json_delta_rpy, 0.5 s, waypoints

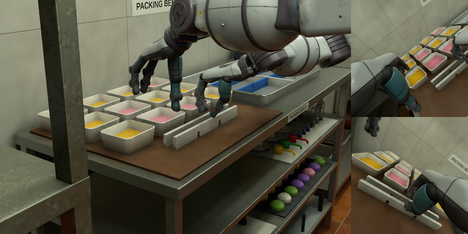R 618 297 79, 26 0 -97, 97 0 26, 17, tips 21 40 153, 30 77 155, 6 77 155. L 622 536 177, 13 -2 -99, -97 19 -13, 111, tips 21 8 153, 30 -123 155, 5 -124 154. Base. Camera -25 1367 479, 55 -77 -32, -81 -58 0

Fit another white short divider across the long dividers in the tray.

{"right": {"position": {"x": -13.7, "y": -0.5, "z": -38.6}, "thumb": {"thumb_x": -0.7, "thumb_y": 0.7, "thumb_z": 0.0}, "index": {"index_x": 0.0, "index_y": -0.1, "index_z": 0.0}}, "left": {"position": {"x": 0.0, "y": -0.5, "z": 0.3}, "rotation": {"roll": -0.1, "pitch": 0.1, "yaw": 0.0}}, "base": {"forward": 0.0, "left": -0.1, "turn_left": 0.0}}
